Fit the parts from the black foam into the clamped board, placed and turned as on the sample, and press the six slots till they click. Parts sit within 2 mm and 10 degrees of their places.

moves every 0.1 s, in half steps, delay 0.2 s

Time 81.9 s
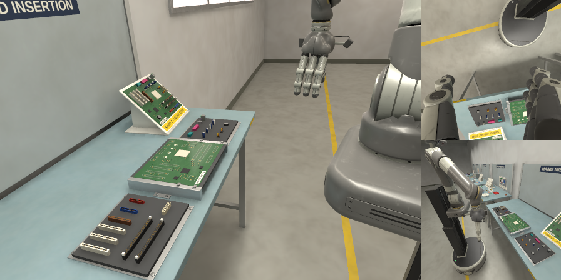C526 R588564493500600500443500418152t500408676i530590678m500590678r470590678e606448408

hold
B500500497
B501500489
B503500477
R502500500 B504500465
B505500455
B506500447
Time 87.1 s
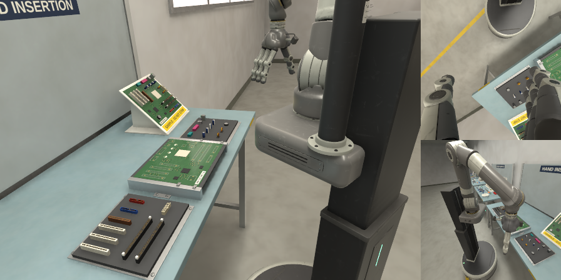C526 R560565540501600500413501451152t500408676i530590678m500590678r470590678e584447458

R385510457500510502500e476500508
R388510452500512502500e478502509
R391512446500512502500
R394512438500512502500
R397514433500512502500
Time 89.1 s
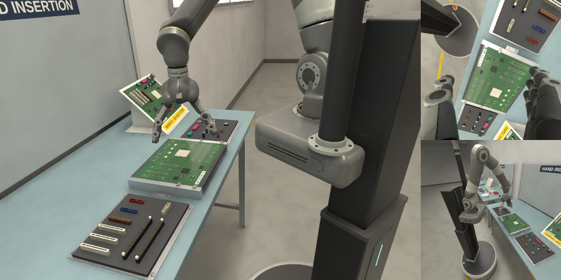C526 R473585448500600501400500498152t500408676i530590678m500590678r470590678e546448455

R500510464500504502500
R501504484
hold
hold
hold
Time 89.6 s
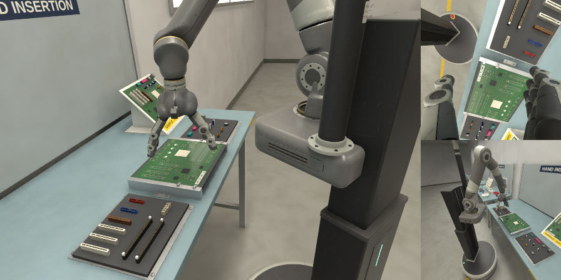C526 R472589435500600501400500503152t500408676i530590678m500590678r470590678e540449452

hold
Ri500506497r500506497
Ri500517492r500517492
Ri500522488r500522488
Ri500522487r500522487
Ri500518488r500518488
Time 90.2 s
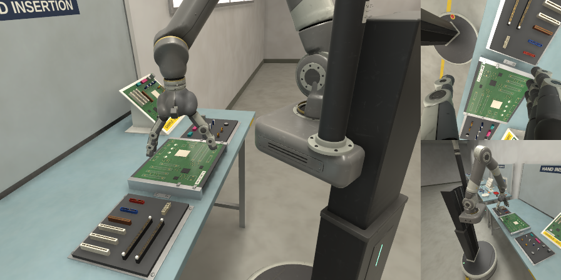C526 R472589436500600500400500503152t500408676i530593677m500590678r470593677e540449452

Ri500514489r500514489
hold
hold
R493490493t500504500m500496500
R482482483500502500500t500512500m500488500
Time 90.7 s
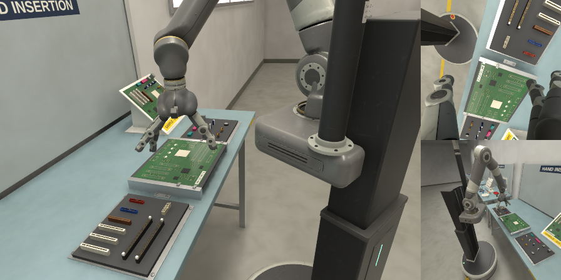C526 R472589436500600500400500503152t500407676i530622659m500590678r470622659e540449452

R464484462500506500500
R444490442500508500500t500510499m500490499
R427498427500510500500t500508499m500490499
R416504416498512500500t500508500m500489500
R415512411500512500500t500507500m500488500e411546488
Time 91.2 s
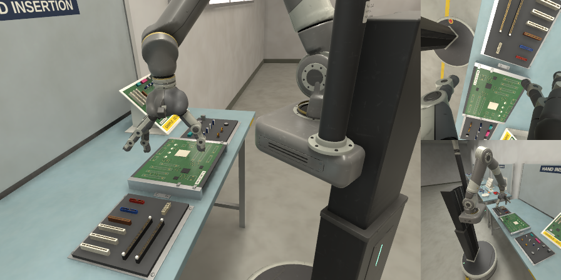C526 R466586429500600500400500506137t500418676i530625657m500579679r470625657e535451451

R417520414500512500500t500507500m500487500
R419528414500512502500t500507500m500490500
R418534416500512502500t500508500m500495500
R420542418500512502500t500508500m500497500
R423552423499512504500t500509500
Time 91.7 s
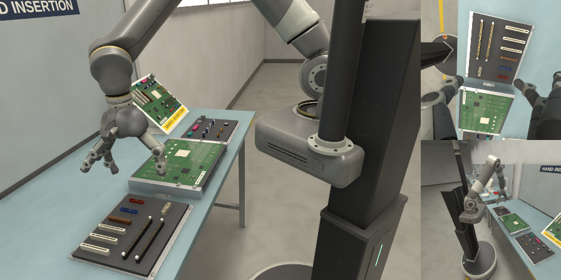C526 R441590404501600500402501519107t500429676i530625657m500560678r470625657e510464445

R429564428499510504500t500500501i500499501m500494500r500499501
R436574435499508504500t500510501i500495504m500479499r500495504
R451582452500506502500t500503499i500500501m500501500r500500501
R468580471500504502500t500504499i500501499m500505500r500501499e461566478
R486560488497502504500
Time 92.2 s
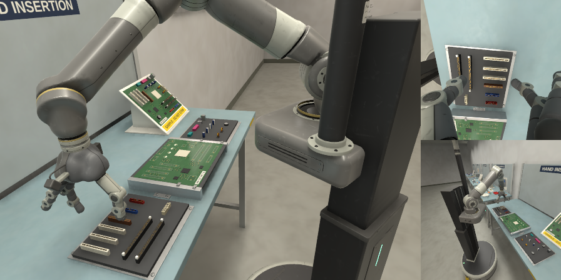C526 R421606382501600500404501529092t500437677i530624658m500552678r470624658e489485430

R496536497m500505500
R500516502
R500504502500500502500
hold
hold
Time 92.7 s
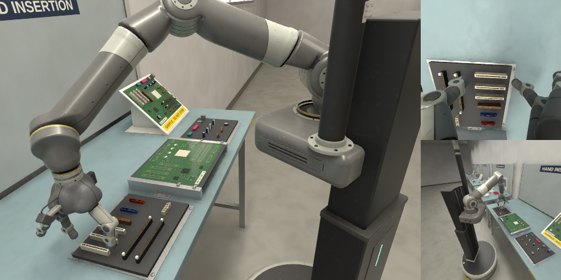C526 R417620378501600500405501531093t500441676i530624657m500557678r470624657e483496427

hold
hold
hold
R500512500
R500524500
R500522500
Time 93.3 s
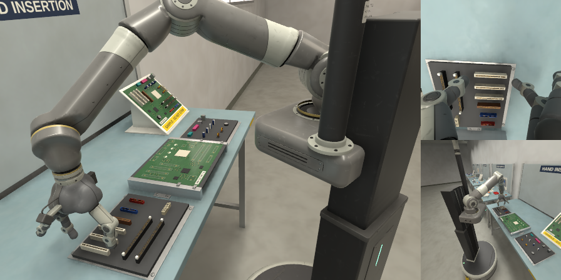C526 R417620378500600500405500531093t500441676i530624657m500557678r470624657e483496427

R500514500
R500510500
R500512500
R500510500
R502506500
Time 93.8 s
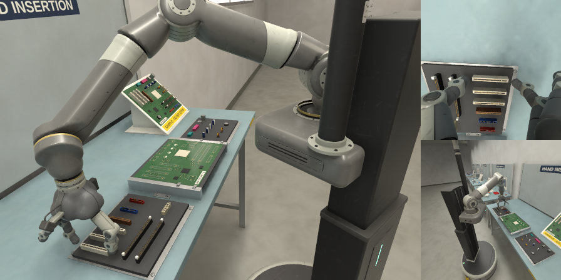C526 R416625378500600500405500531093t500441676i530624657m500557678r470624657e481499426

R502502500
hold
hold
Rt500505500m500495500
hold
Rm500495500
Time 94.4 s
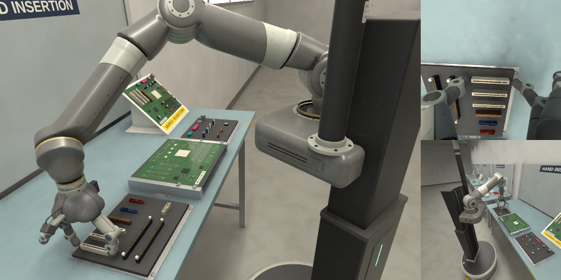C526 R416627378500600500405500531093t500441676i530624657m500557678r470624657e481500426

Rt500504500m500495500
Rt500504500m500495500
R500500500t500504500m500499500
Ri500499501m500494500r500499501
Rt500508500i500494505m500487499r500494505
Rt500512499i500493506m500480498r500493506
Ri500492506r500492506
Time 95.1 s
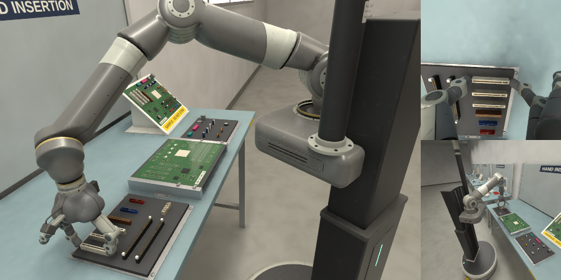C526 R416627378500600500405500531081t500446676i530624657m500551678r470624657e481500426

R500498500t500513498i500492506m500480497r500492506
R500492500i500492506r500492506
R500484500t500513499i500492505r500492505
R502478502i500492505r500492505
R504472511i500492505r500492505
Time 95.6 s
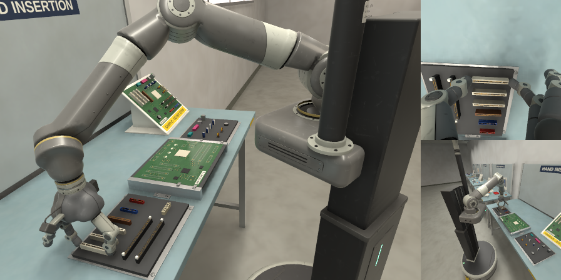C526 R416626378500600500405500531079t500447676i530612667m500549678r470612667e481499426

R508466524i500492505r500492505
R517466547i500492505r500492505
R526468575i500492504r500492504
R533474597e534456568
R536478605
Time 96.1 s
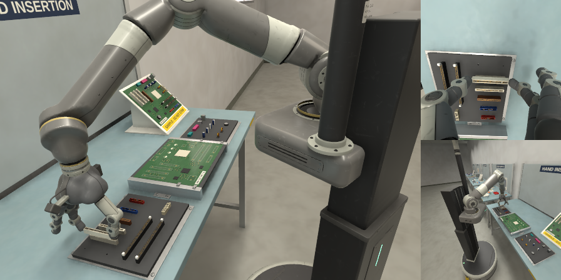C526 R419617386500600500405500531079t500447676i530600674m500549678r470600674e485492430

R537484609i500497501r500497501
R539488608
R539494610
R537496609
R537500609
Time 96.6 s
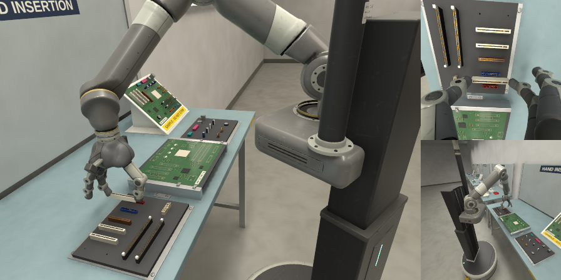C526 R429613416500600500405500531079t500447676i530594676m500549678r470594676e495480448

R537502609e537486559
R536508601e534494554
R531512586e526498543
R520514562e516502529
R511518532e504506515
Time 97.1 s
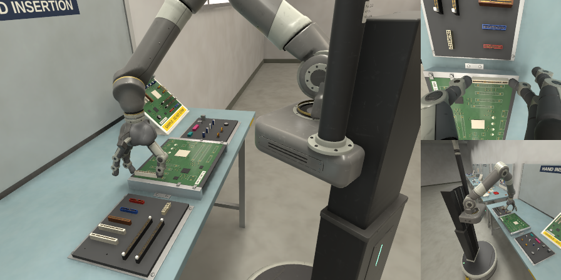C526 R439614445500600500405500531079t500447676i530594676m500549678r470594676e506475464

R506516513502500498500e497508506
Re496504499
hold
hold
hold
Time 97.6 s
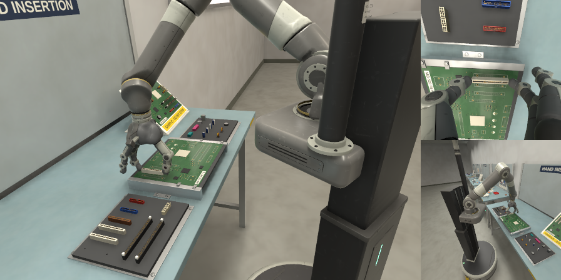C526 R442617452501600500405500531079t500447676i530594676m500549678r470594676e508477469

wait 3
R500504502500500502500
R500508502499500504500
R502510500
R502508500500500502500
R500508500
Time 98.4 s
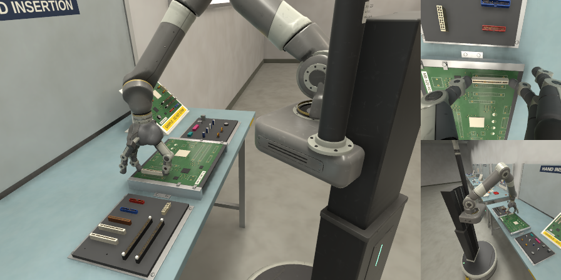C526 R441618452499600500405499531079t500447676i530594676m500549678r470594676e508477469

R500506500
R500504500
R500504500
hold
hold
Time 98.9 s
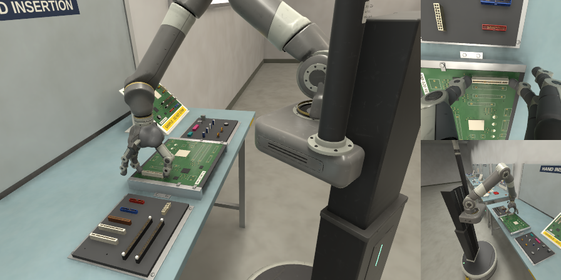C526 R442620452498600500405498531079t500446676i530594676m500549678r470594676e507477469

hold
R500504500t500517498i500502499m500477496r500502499
R500508500t500525496i500503499m500464492r500503499
R500512500t500528495i500502499m500460490r500502499
R500516500i500500501r500500501
R500514500t500528495
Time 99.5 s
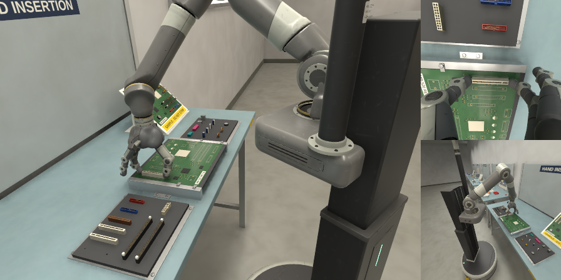C526 R442621452498600500405498531078t500447676i530596675m500548678r470596675e507478469

R500514500i500498501r500498501
R500512500i500499500r500499500
R500508502
R500504502
R500500500
hold
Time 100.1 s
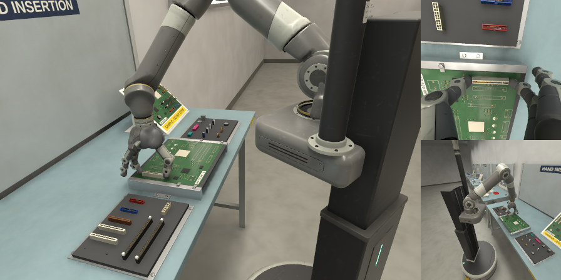C526 R442621452498600500405499531078t500447676i530595676m500549678r470595676e506478469

hold
Rt500521497i500499500m500469494r500499500
Rt500507499i500499500m500489499r500499500
R500500500t500499500i500501500m500501500r500501500
R500492500i500501500r500501500
R498484498m500499500
R493480483t500487500i500528482r500528482
R486482461t500492501i500526484m500497500r500526484
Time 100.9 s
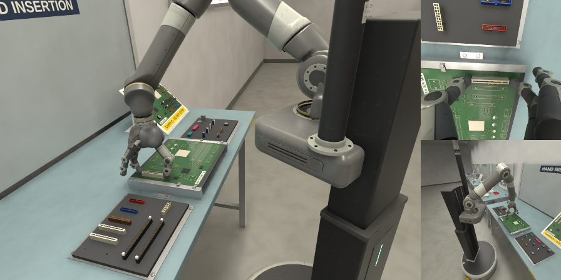C526 R441620452498600500405498531082t500445676i530596676m500551678r470596676e507478469

R477486431t500500501i500514491m500488499r500514491
R469488406t500493500i500509492m500508500r500509492
R463492393500500498500t500502499
R460498386t500502499
R460502386
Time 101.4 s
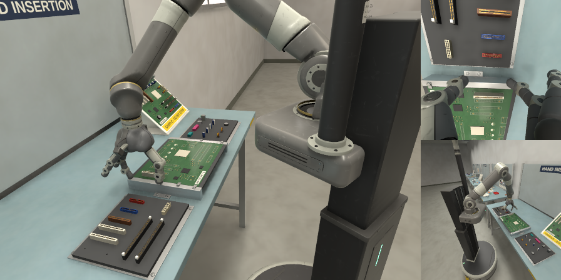C526 R436615434499600500405499531088t500437677i530620661m500548678r470620661e503476461

R462504386e458530445
R462510386
R461514388500500500500
R467518402
R473522419
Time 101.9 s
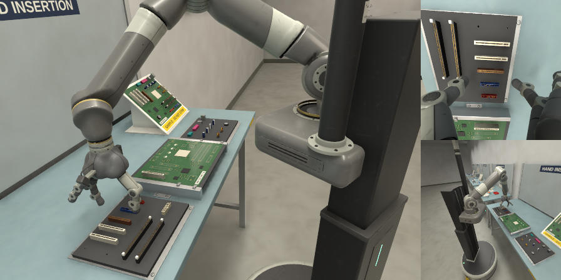C526 R424617402500600500405500531093t500440676i530624657m500557678r470624657e491484444

R484524451498500502500
R493522479
R497514495
hold
hold
